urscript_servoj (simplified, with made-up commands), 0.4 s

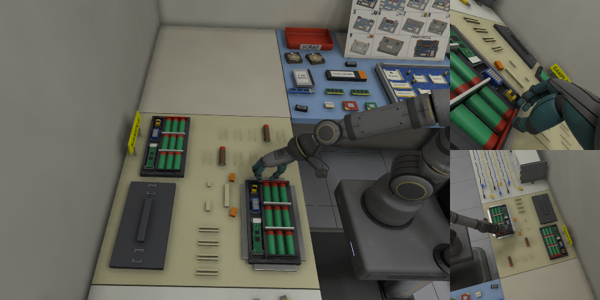R joints 26 -15 14 140 48 15 -53, 424 -31 838, 13 0 -99, 99 -1 13, 20, tips 12 24 105, 20 56 105, 6 56 106. Torso joints 382. Base. Camera 566 480 1558, -3 -64 -76, -100 0 4
servoj([0.4527, -0.2593, 0.2515, 2.4479, 0.8348, 0.2536, -0.9189])
rq_move(191)
set_thumb([0.012, 0.024, 0.105])
set_index([0.020, 0.056, 0.105])
set_middle([0.006, 0.056, 0.106])
set_torso([0.382])
set_base([0.000, 0.000, 0.0000])

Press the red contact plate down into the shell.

servoj([0.4198, -0.2540, 0.2276, 2.4593, 0.8762, 0.2303, -0.9615])
rq_move(197)
set_thumb([0.012, 0.025, 0.104])
set_middle([0.006, 0.057, 0.106])
set_base([0.000, 0.000, 0.0006])
